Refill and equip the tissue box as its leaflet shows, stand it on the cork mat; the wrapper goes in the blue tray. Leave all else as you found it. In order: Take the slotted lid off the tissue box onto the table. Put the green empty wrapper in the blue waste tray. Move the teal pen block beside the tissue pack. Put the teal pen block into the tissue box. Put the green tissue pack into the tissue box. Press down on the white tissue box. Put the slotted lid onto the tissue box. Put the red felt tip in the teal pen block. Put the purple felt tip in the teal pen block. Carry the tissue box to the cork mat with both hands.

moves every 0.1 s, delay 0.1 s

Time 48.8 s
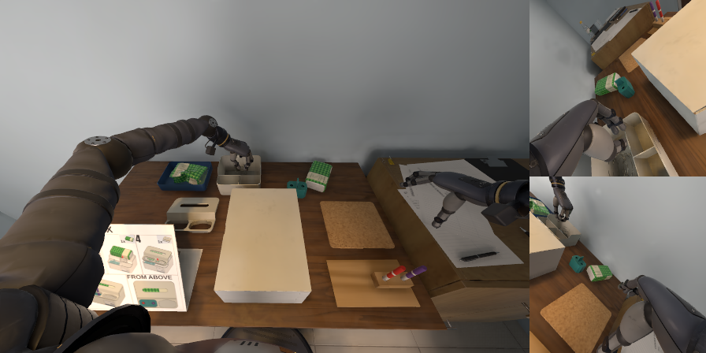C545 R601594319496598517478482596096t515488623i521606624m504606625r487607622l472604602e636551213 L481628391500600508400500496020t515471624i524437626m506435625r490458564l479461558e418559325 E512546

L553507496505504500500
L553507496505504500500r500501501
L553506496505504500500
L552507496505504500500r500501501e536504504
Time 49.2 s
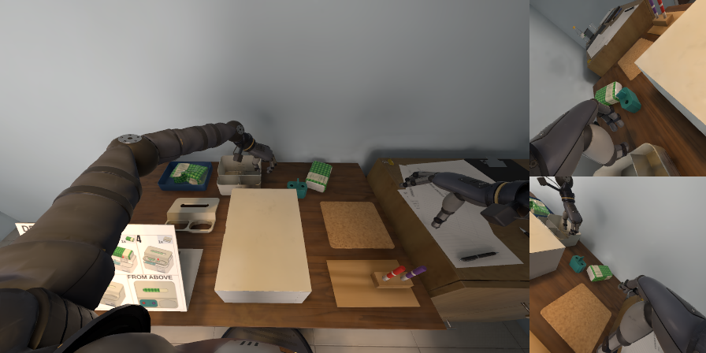C545 R601594319496598517478482596096t515488623i521606624m504606625r487607622l472604602e636552213 L504631389500599515400500501027t515474624i523433625m506433625r490459565l479461559e432562328 E512546

L552507496505503500500e540504503
L552506496505503499500e541505501
L553506495505504499500
L549506496505504500500
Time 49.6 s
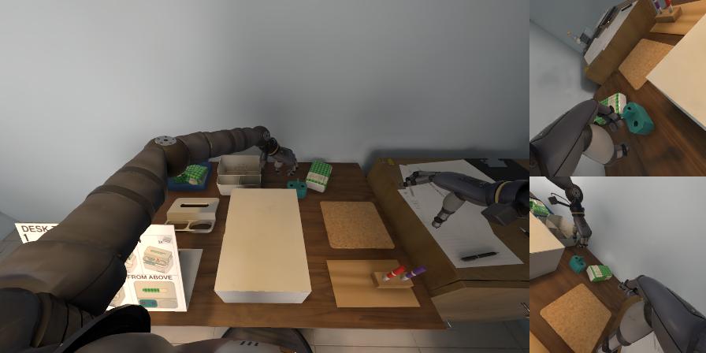C545 R602594319496598517478482596096t515488623i521606624m504606625r487607622l472604602e636552213 L527634388501598522400500506027t515475624i523433625m506433625r490460566l479461560e451564329 E512546

L531503498
hold
L499500500
L498500500
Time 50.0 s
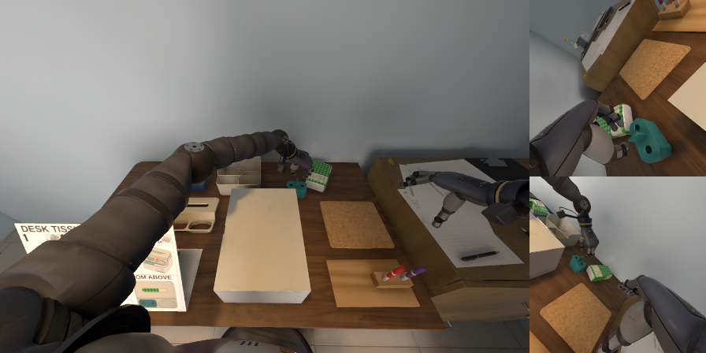C545 R601594319496598517478482596096t515488623i521606624m504606625r487607622l472604602e636552213 L537635387501597525400499509027t515474624i523433625m506433625r490460566l479461560e458566328 E512546

hold
hold
L500505495501500500500
L499511491
